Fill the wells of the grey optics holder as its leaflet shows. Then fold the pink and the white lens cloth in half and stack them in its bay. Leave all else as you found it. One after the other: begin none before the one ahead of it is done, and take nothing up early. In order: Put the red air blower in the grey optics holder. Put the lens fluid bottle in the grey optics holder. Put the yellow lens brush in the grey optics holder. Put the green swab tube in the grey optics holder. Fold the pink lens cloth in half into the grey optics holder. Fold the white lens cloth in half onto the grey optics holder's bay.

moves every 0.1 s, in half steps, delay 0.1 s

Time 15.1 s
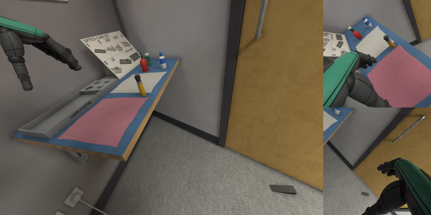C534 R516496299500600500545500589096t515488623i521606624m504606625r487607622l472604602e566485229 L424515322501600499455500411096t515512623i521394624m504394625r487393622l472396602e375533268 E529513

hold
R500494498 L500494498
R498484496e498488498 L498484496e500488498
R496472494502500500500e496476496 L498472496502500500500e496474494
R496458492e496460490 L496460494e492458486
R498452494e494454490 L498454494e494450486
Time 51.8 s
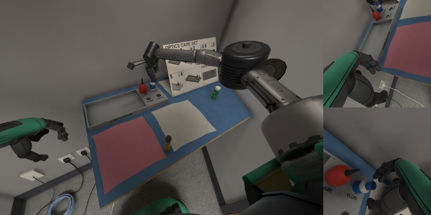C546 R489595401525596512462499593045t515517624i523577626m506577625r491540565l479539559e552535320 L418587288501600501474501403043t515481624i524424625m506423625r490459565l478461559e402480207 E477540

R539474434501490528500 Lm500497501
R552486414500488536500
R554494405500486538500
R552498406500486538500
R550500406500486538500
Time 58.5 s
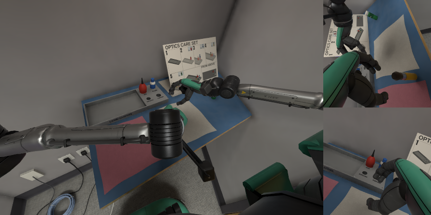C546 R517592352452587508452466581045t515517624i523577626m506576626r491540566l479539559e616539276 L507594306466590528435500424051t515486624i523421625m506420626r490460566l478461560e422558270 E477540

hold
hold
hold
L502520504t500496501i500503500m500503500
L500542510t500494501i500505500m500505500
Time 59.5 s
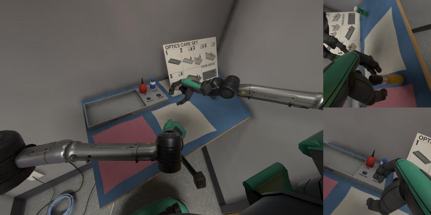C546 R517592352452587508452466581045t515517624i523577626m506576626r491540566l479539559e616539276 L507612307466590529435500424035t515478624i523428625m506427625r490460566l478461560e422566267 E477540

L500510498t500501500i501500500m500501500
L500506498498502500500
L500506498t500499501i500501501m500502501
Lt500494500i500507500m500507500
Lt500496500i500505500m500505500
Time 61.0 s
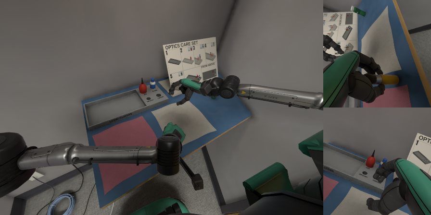C546 R517592352452587508452466581045t515517624i523577626m506576626r491540566l479539559e616539277 L508614307467590529434500425013t515467623i524436625m506442623r490459560l479460556e422565267 E477540

L498500500i498512497l500500498
L498484502r500499497l500500498
L495466512t502486496i498511497l500499498
L488458539t502490497i498509497m500502499r500499498l500499498
L481462567t502494499i499506499m500500499l500499498
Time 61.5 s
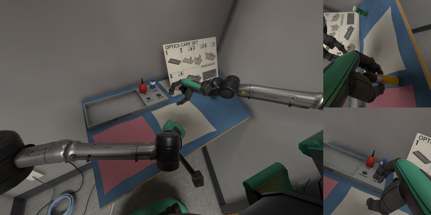C546 R517592352452587508452466581045t515517624i523577626m506576626r491540566l479539559e616539276 L506608310467590529434500425014t515467623i524436625m506442623r490458557l478459553e421563268 E477540

L474474587t502495499m500499500
L470484597t502494499i499508498m500501500r499499499l500499499e490476504
L470490601t501493498e494476504
L470488601t501491498i498509497m500503499
L470488601502502500500t501492498i498507498
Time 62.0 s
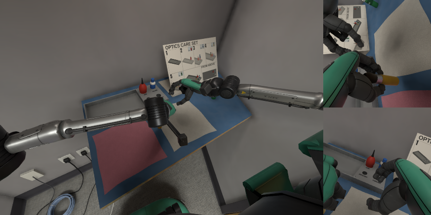C546 R517592352452587508452466581045t515517624i523577626m506576626r491540566l479539559e616539277 L497604337467590528435499424014t515469624i524436626m506442623r489457556l478458551e419558269 E477540

L470490601t502493499m500501500
L470490601i499506498
L470490599t502494498
L470490601t501495499i500505499m500499500r500500501
L472490601t501497499r500501502l501501501e543480516
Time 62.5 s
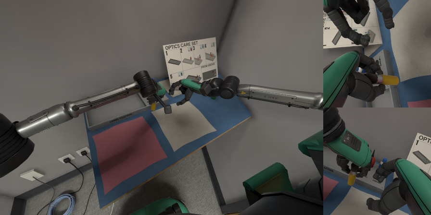C546 R517592352452587508452466581045t515517624i523577626m506576626r491540566l479539559e616539277 L489602360466590528434499425015t516469624i524436626m506442624r489457556l478458551e425555272 E477540

L474492599r500501503l501501502
L474494591502502500500l501501502
L483508565i499504499m500499501r500501502l501501502
L490520538r500501502
L497520516
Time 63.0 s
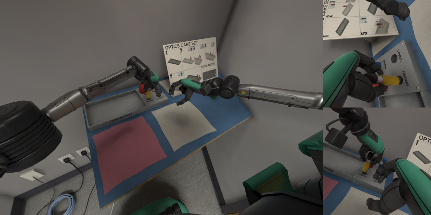C546 R517592352452587508452466581045t515517624i523577626m506576626r491540566l479539559e616539276 L482602379467590529434499425016t515470624i524437626m506440625r490459559l479460554e439552276 E477540

hold
hold
Ll500500501
L500500498500500498500t501497500
L498500498498500492500e490494500
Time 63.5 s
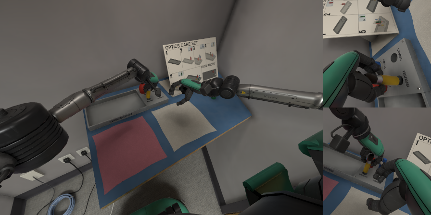C546 R517592352452587508452466581045t515517624i523577626m506576626r491540566l479539559e616539276 L482603380467590529433500425017t515470624i524437626m506440625r490459560l478460555e439553276 E477540

L494500498495500484500e484492501
L494500498495500488500r500500501
L496504498t500498499i499503499m500499500l501500501
L502508498r500500502
L502510500l501500502
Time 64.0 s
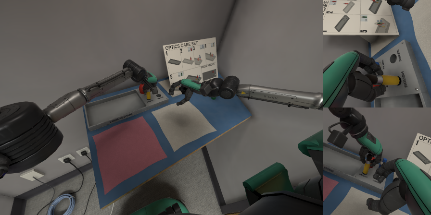C546 R517592352452587508452466581045t515517624i523577626m506576626r491540566l479539559e616540277 L482605380474593527434503425018t515471624i524437626m506439625r490459562l479460556e437552275 E477540

L502512500t501497499
L500516500t501495499i500504499m500501500
L500522498r500500499l500500499
L500524498
L498522500i499504499r500500498l500500498
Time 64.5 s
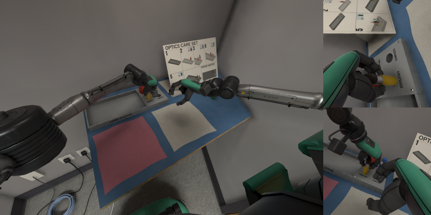C546 R517592352452587508452466581045t515517624i523577626m506576626r491540566l479539559e616540277 L482609379474593527434503425017t515470624i524437626m506440625r490459562l479460556e439555275 E477540

L498520500
L500512500
hold
L500500500
hold
R504500502500502500500t500497501i500503500m500503500 Lt501497499i499503499
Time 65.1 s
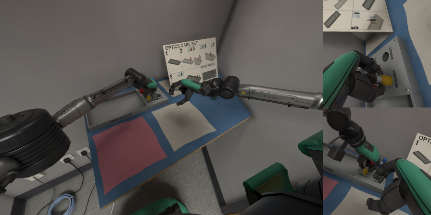C546 R517592352452587508452466581045t515517624i523577626m506576626r491540566l479539559e616540277 L482612380474593527434503425017t515470624i524437626m506440625r490459561l478460555e440556275 E477540

R520500509498506496500t500494501i500505500m500506500 Lt500499500i500501500
R541498522496512492500t500495500 Lt500501500i500499500m500499500
R566498537493518488500 Lt500501500i500499500m500498500
R586498546491524484500 Lt500502500i500498500m500497500
R598498552489526482500i500501500e502502490 Lt500503500i500497500m500497500
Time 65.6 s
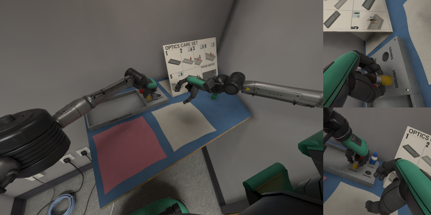C546 R532592361462592510461475589055t515511624i523582626m506582626r491540566l479539559e617539274 L482612380474593527434503425021t515472624i524435626m506438625r490459561l478460555e440556275 E477540

R600496554489528480500e500502496 L500496500t500506500i500494500m500493500r500500501l500500501
R601496556489528480500e496502504 L500478500t500506500i500493500m500492501r500500502l500500502
R601496556489528478500e495498512 L500452500i500495500m500493501l501501502
R601498556487528479500e493498518 L500426498m500496500r500500502l501501502
R601498556489528478500 L498408494500498498500r500500502l501500502
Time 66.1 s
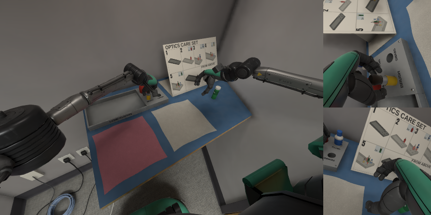C546 R555592374479597508479488597056t515511624i523582626m506582626r491540566l479539559e617539275 L482603379474592528434503425035t514478624i524428626m506429625r490459563l479461557e437552275 E477540

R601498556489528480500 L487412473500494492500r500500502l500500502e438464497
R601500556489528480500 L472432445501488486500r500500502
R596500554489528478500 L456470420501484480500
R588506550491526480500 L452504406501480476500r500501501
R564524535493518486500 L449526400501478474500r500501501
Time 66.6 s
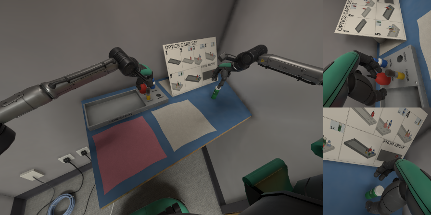C546 R581592389496600501502499600056t515511624i523582626m506582626r491540566l479539559e612538284 L476591365483595528443514419035t514478624i524428626m506428625r490459565l478461559e413550268 E477540

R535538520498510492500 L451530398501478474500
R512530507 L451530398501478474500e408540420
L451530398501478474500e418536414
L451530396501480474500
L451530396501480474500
